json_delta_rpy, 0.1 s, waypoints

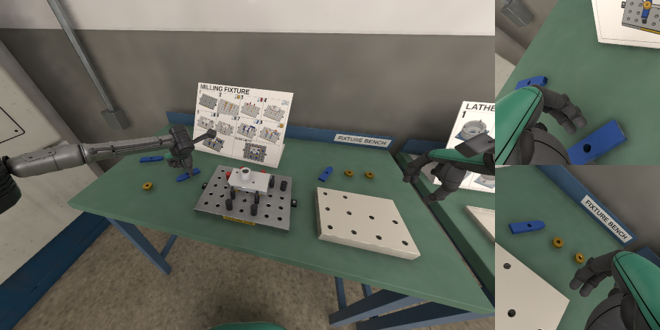R 380 -421 174, 0 0 -100, 98 -18 0, 48, tips 15 15 124, 24 78 126, 6 78 125, -10 40 66, -21 39 60. L 612 219 32, 0 0 -100, -79 -62 0, 40, tips 15 -19 125, 24 -74 126, 6 -74 125, -10 -40 66, -21 -39 60. Base. Head -2 35. Camera 130 -3 472, 75 -2 -66, -3 -100 0

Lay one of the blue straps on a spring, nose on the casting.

{"right": {"position": {"x": -0.1, "y": 0.4, "z": -0.5}, "rotation": {"roll": 0.1, "pitch": -0.1, "yaw": 0.8}, "thumb": {"thumb_x": 0.1, "thumb_y": -0.3, "thumb_z": -0.1}, "index": {"index_x": 0.4, "index_y": 0.5, "index_z": -0.8}, "middle": {"middle_x": 0.0, "middle_y": 0.1, "middle_z": 0.0}, "ring": {"ring_x": 0.0, "ring_y": 0.2, "ring_z": 0.0}, "little": {"little_x": 0.2, "little_y": 0.0, "little_z": 0.1}}, "left": {"position": {"x": 0.0, "y": 0.0, "z": -14.0}, "rotation": {"roll": 0.0, "pitch": -0.5, "yaw": 0.4}, "grip": 0.34, "thumb": {"thumb_x": 0.0, "thumb_y": -4.6, "thumb_z": -0.4}, "index": {"index_x": 0.0, "index_y": 3.6, "index_z": 0.0}, "middle": {"middle_x": 0.0, "middle_y": 2.7, "middle_z": 0.0}, "ring": {"ring_x": 0.0, "ring_y": 0.0, "ring_z": 0.2}, "little": {"little_x": 0.8, "little_y": 0.0, "little_z": -0.6}}, "base": {"forward": -0.4, "left": -0.3, "turn_left": 0.0}, "head": {"pan": 0.5, "tilt": 0.0}}
